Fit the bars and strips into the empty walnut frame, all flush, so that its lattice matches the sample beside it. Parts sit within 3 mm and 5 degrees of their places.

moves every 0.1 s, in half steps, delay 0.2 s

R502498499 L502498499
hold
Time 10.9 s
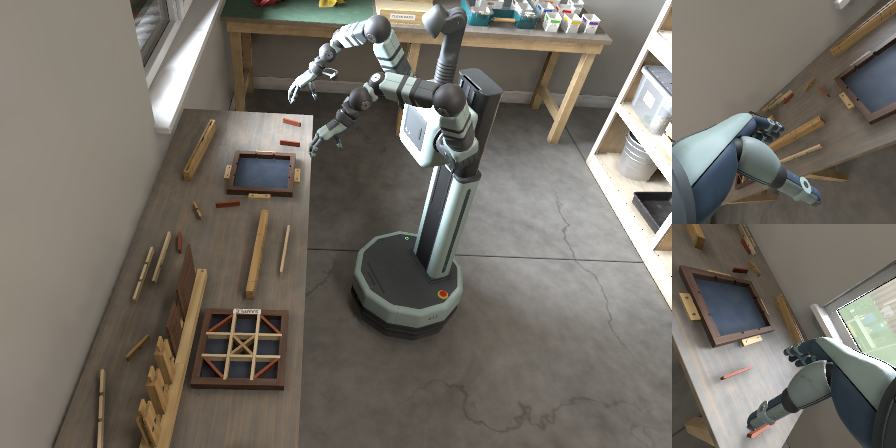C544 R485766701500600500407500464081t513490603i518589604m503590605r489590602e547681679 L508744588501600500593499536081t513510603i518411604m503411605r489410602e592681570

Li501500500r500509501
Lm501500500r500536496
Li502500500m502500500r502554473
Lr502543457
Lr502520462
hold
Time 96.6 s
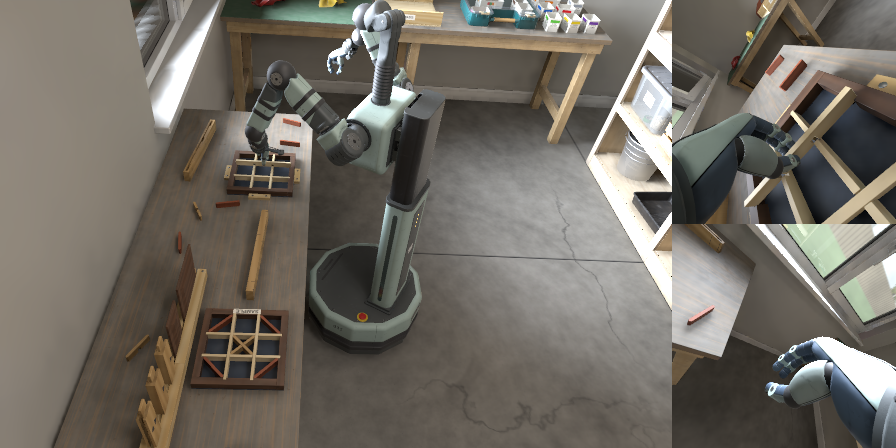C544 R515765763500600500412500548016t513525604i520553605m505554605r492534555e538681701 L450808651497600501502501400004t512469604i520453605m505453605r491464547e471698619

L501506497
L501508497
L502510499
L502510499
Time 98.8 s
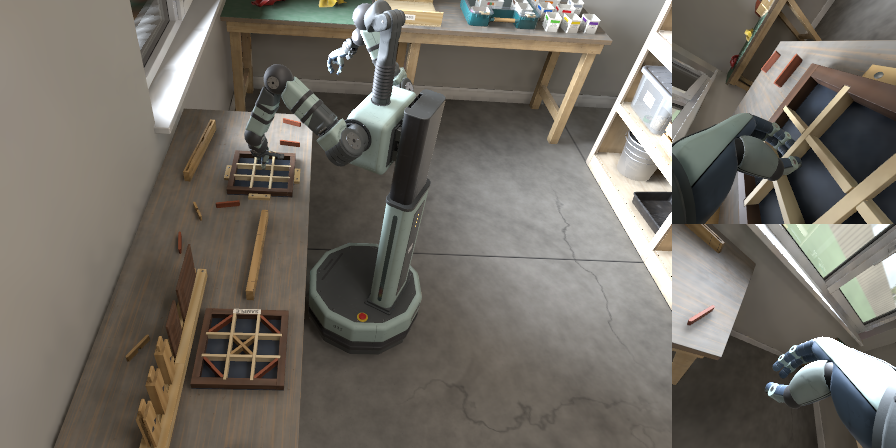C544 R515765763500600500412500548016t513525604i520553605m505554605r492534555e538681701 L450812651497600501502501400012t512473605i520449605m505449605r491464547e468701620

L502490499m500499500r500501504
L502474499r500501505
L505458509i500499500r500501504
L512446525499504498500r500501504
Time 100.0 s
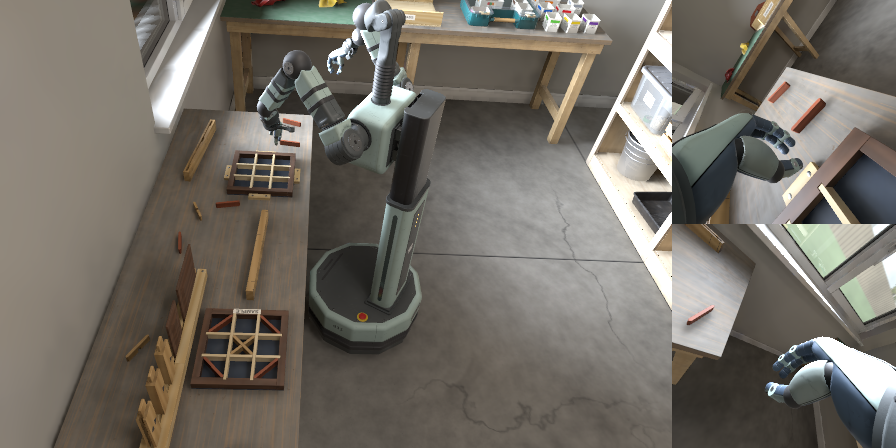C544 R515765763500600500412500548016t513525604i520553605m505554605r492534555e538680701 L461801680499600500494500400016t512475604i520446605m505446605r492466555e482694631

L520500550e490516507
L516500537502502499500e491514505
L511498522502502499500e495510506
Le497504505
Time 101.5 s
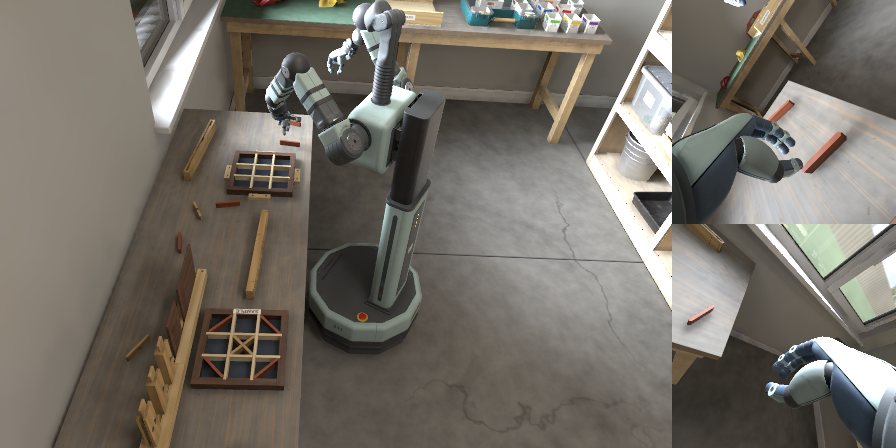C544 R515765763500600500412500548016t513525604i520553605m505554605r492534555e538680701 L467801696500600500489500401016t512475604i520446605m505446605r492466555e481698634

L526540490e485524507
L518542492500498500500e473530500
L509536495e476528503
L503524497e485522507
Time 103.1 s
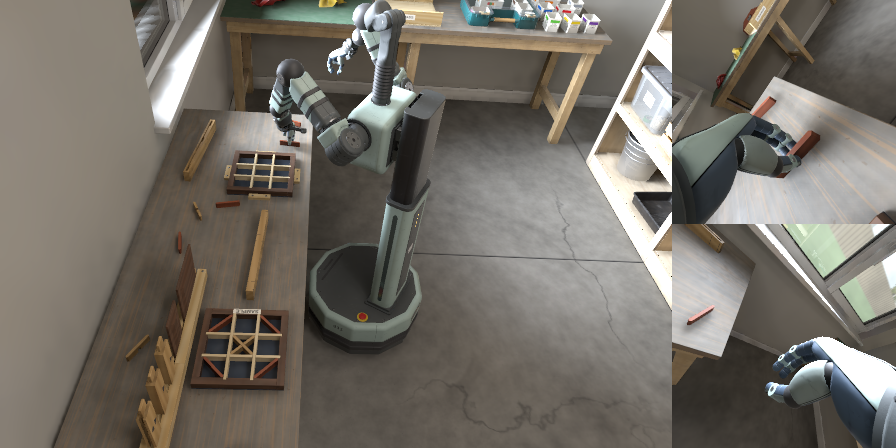C544 R515765763500600500412500548016t513525604i520553605m505554605r492534555e538680701 L472812694500600500490500400006t512471605i521453606m505452606r492466555e477704636

Li499505498r500500497
Lt501488496i499506498
Lr500500498
Lr500500498
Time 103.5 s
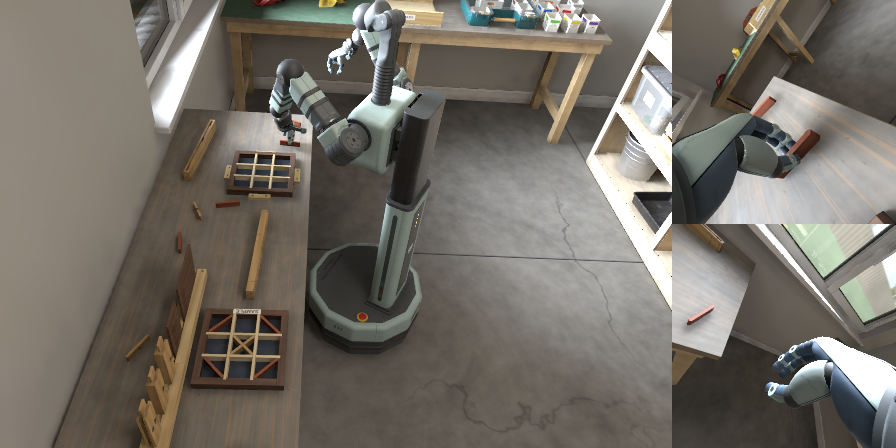C544 R515765763500600500412500548016t513525604i520553605m505554605r492534555e538680701 L472813694500600500490500400004t513468604i520452605m506452605r492466553e477704636

Lr500500498
hold
L501496497m499507497r500500498
L501482497
L499464496501498502500
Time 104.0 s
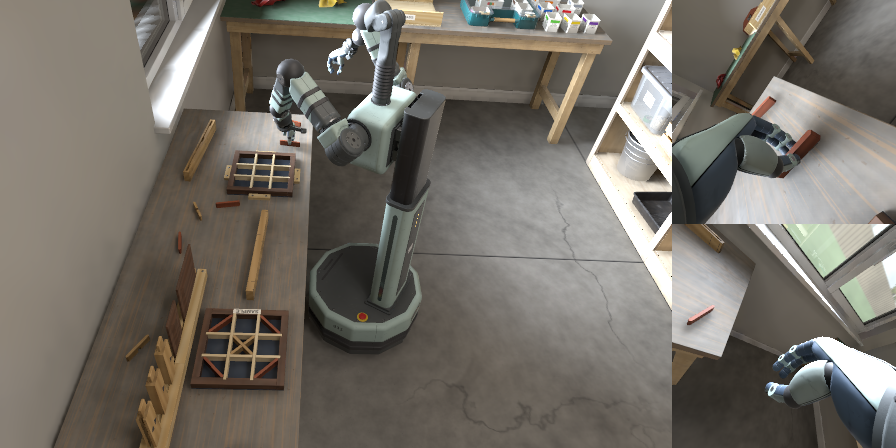C544 R515765763500600500412500548016t513525604i520553605m505554605r492534555e538680701 L472813694500600500490500400004t513468604i520452605m506452605r492466550e477704636

L493446490501488502500r500499498
L484438482502476499500
L466450465502468499500
L449468451502466499500
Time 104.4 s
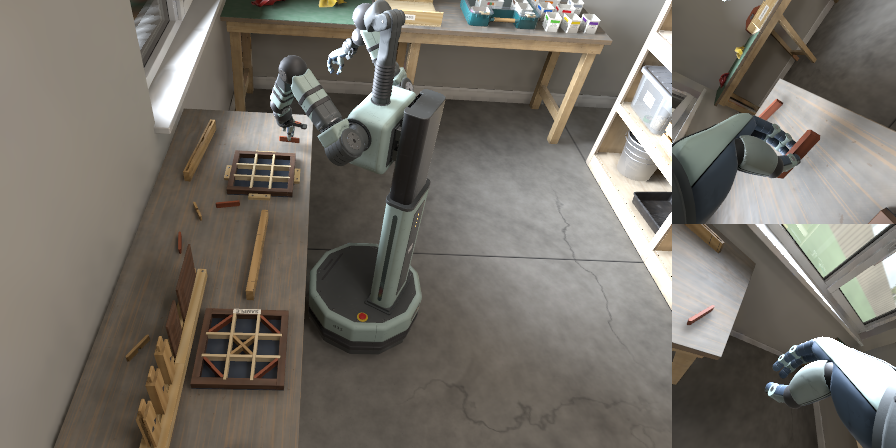C544 R515766763500600500412500548016t513525604i520553605m505554605r492534555e538680701 L471806694500600500494500400004t513468604i520452605m505452605r492466548e480699633

L438486444501464502500m499506497r500499499
L438496442501464502500
L438500442502464499500
L438500442502464499500
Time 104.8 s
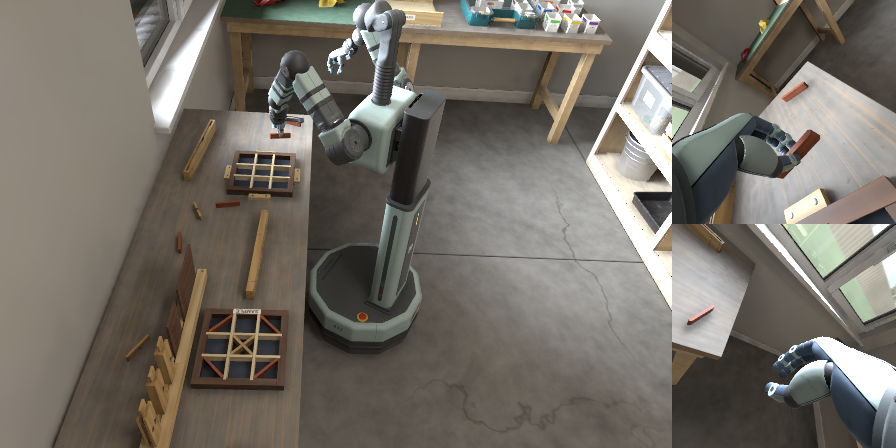C544 R515765763500600500412500548016t513525604i520553605m505554605r492534555e538681701 L459798683499600501523501403004t513468604i520452605m505452605r492464547e480691623

L439500442501464502500
L440498444501464502500
L440500444501466502500
L441502445503466501500
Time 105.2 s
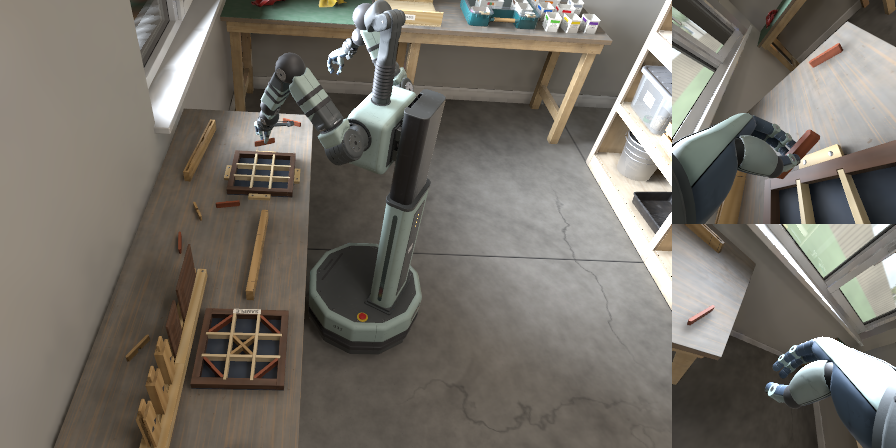C544 R515765763500600500412500548016t513525604i520553605m505554605r492534555e538681701 L447798672499600502545502411004t513468604i520452605m505452605r492464546e477691618

L452512454503470501500
L464522465500476500500
L481526481500484500500
L494524494501492502500
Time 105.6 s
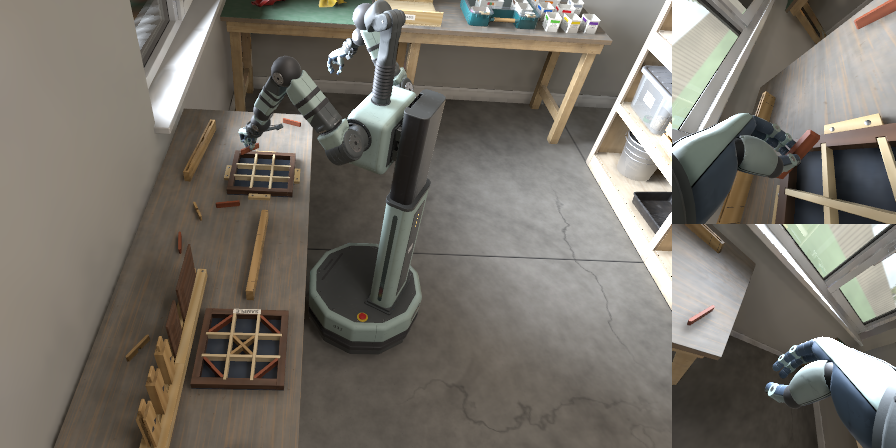C544 R515765763500600500412500548016t513525604i520553605m505554605r492534555e538680701 L434800661497600503566504425004t513468604i520452605m505452605r492464546e474691614

L502516499
hold
L504498499500500500500
hold
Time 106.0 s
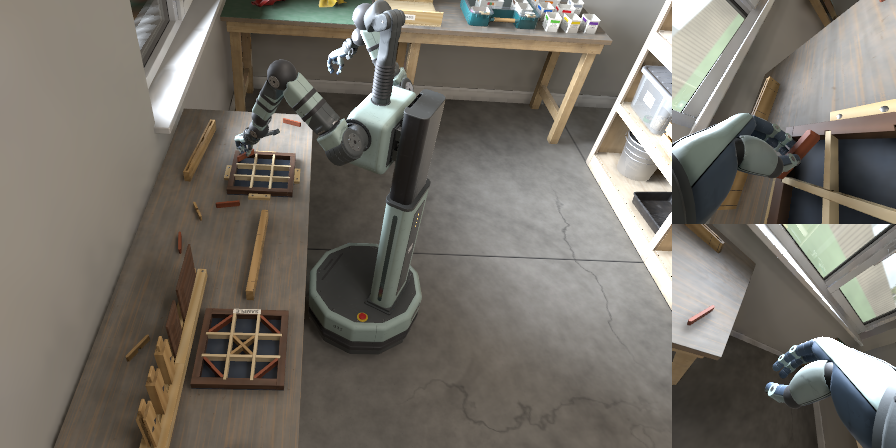C544 R515765763500600500412500548016t513525604i520553605m505554605r492534555e538680701 L432805659497600503572504430004t513468604i520452605m505452605r492464546e472695615

hold
L502500499496502508500
L504502501494506513500
L505504503
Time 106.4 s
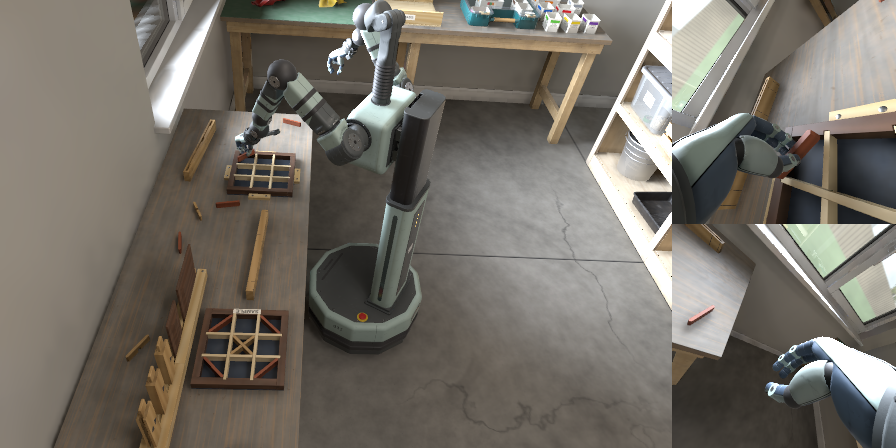C544 R515765763500600500412500548016t513525604i520553605m505554605r492534555e538680701 L432804659497600503572504430004t513468604i520452605m505452605r492464546e472695615

L503508501
L502506499501500502500
L504502501t501489496i498507497
L504502499505500496500
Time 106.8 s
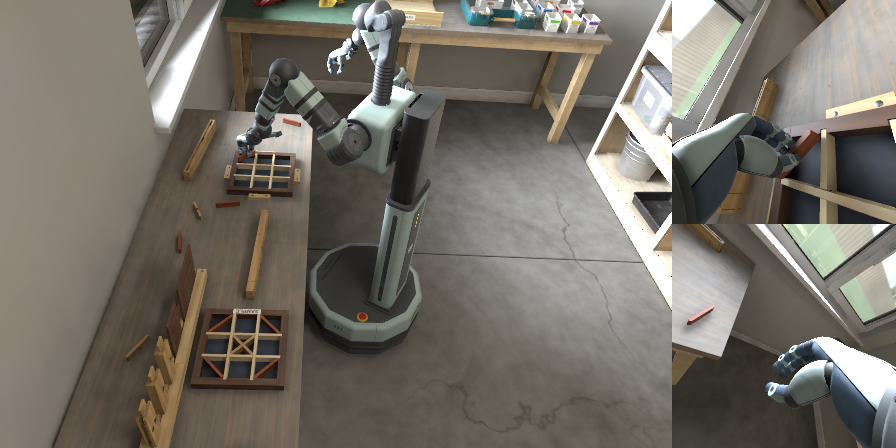C544 R515765763500600500412500548016t513525604i520553605m505554605r492534555e538680701 L432806659491600500570506428004t513468604i520452605m505452605r492464546e472696618

L501502496508500491500
L496502495508500493500
L497502497505500496500
hold
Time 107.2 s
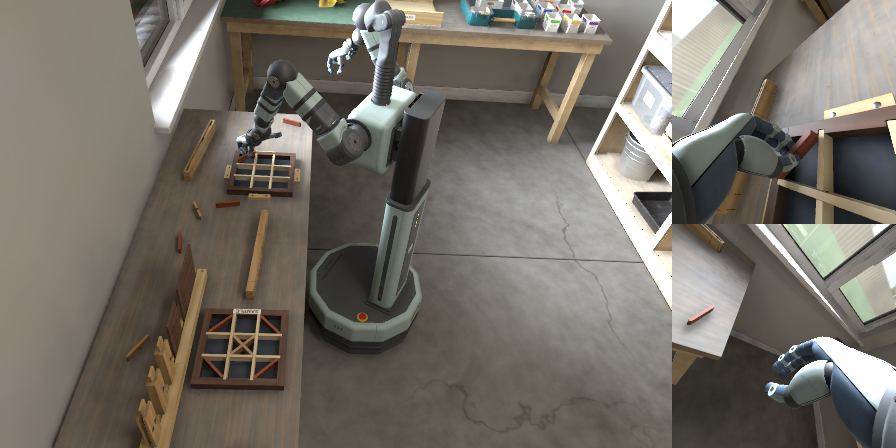C544 R515765763500600500412500548016t513525604i520553605m505554605r492534555e538680701 L433807660494600503570506429004t513469604i520452605m505453605r492464546e471696616

hold
hold
L501500497
hold
